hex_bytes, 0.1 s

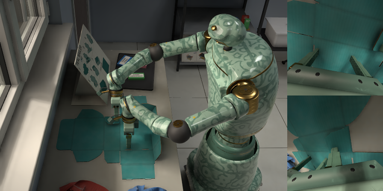R -93 1195 1275, 3 91 -41, -4 41 91, 0. L -30 1206 1157, -1 100 0, -5 0 100, 100. Base. Camera 1941, 2 63 78, 100 -4 0

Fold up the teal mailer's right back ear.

77D7C777F79280B802BED8027F6781800800800174800800800
